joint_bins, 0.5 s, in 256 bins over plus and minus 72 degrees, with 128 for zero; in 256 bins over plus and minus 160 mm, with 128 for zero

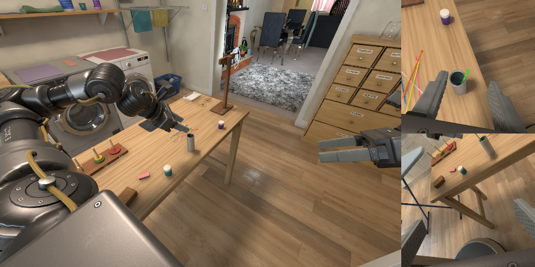R joints 91 30 -70 96 -57 35 -83, 508 -14 280, -23 83 -52, 92 0 -40, 110. L joints 66 87 -51 134 -61 -12 -75, 474 414 180, 68 -22 -70, -45 -88 -15, 50. Torso joints 648. Camera 117 52 554, 61 47 -64, 61 -79 0

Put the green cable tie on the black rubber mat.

128 128 128 128 128 128 128 255 121 125 123 124 137 121 121 41 128
